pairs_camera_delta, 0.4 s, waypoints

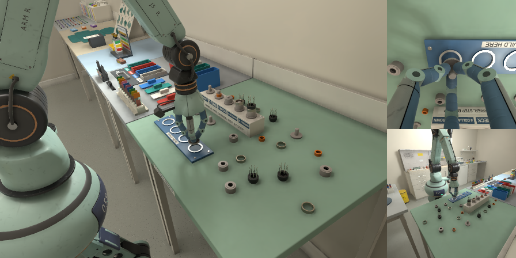R -1 21 785, 12 83 54, 0 -55 84, 7, tips 0 -10 146, 11 6 147, -10 6 147. Base. Camera 497, -11 -83 -54

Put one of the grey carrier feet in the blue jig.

position x=+3 y=+11 z=+5 rotation rx=-0.2 ry=-0.1 rz=+0.2 grip=-7 thumb thumb_x=+0 thumb_y=+8 thumb_z=-4 index index_x=-11 index_y=-6 index_z=-7 middle middle_x=+11 middle_y=-7 middle_z=-6 | base forward=+0 left=+0 turn_left=+0.0
